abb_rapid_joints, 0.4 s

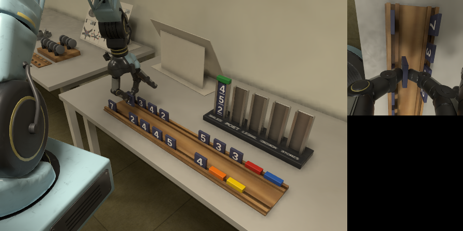R joints -23 43 -5 109 -1 23 39, 684 196 115, 11 -3 -99, 94 -32 12, 2, tips 0 -14 175, 30 110 169, 0 11 177, -30 106 172. Torso joints 546. Camera -118 -383 678, 74 36 -56, 43 -90 0
MoveAbsJ [-23.1,42.7,-5.2,109.0,-1.1,22.9,39.3], vmax, fine, tool0;
g_MoveTo 2.2;
Set_thumb [0.0,-14.4,174.6];
Set_index [30.3,110.2,168.8];
Set_middle [0.0,11.1,176.9];
Set_ring [-30.3,106.0,171.6];
Set_torso [546.4];

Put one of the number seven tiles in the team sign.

MoveAbsJ [-13.2,37.9,-2.7,109.1,-3.2,27.2,32.8], vmax, fine, tool0;
g_MoveTo 0.0;
Set_thumb [0.0,7.0,163.6];
Set_index [30.3,109.1,169.0];
Set_middle [0.0,-21.6,158.4];
Set_ring [-30.3,103.4,172.4];
